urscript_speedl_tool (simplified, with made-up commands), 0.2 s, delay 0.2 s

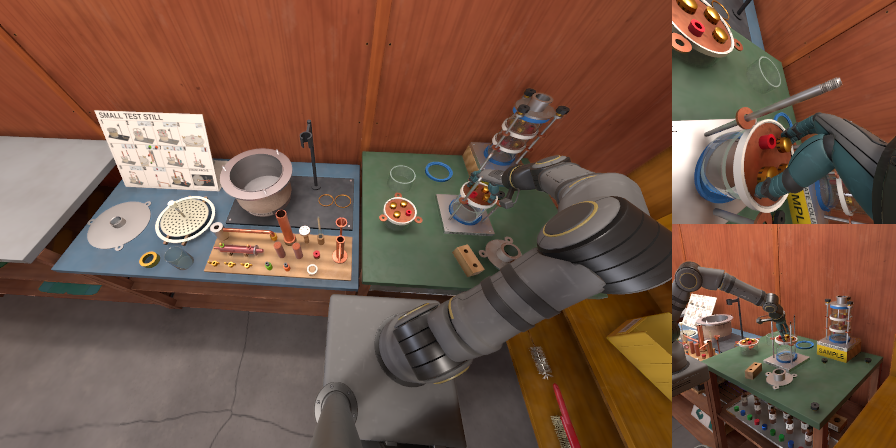R 453 535 465, 23 97 12, -46 0 89, 68, tips 12 0 105, 18 81 107, 3 81 106. Base. Camera 667, 0 84 54, 100 0 0

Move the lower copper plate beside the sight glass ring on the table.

speedl(in_tool([-0.019, -0.001, -0.070, 0.00, 0.00, 0.00]), a=5)
rq_move(86)
set_thumb([0.000, 0.000, 0.000])
set_index([0.000, 0.000, 0.000])
set_middle([0.000, 0.000, 0.000])
set_base([0.000, 0.000, 0.00])
